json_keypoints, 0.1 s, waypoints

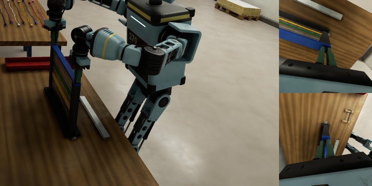R 498 -211 325, -1 0 -100, -92 -40 1, 8. L 498 221 322, 1 0 -100, -13 99 0, 9. Base. Camera 889 1297 946, -49 -72 -49, -87 46 20
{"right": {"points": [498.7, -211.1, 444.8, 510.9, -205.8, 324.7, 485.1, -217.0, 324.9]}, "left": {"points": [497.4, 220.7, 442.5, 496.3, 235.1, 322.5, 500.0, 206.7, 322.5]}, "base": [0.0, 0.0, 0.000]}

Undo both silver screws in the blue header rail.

{"right": {"points": [499.9, -212.6, 444.6, 504.9, -201.0, 324.6, 493.6, -223.5, 324.6]}, "left": {"points": [498.2, 220.9, 443.4, 488.5, 229.8, 323.4, 507.7, 212.2, 323.4]}}
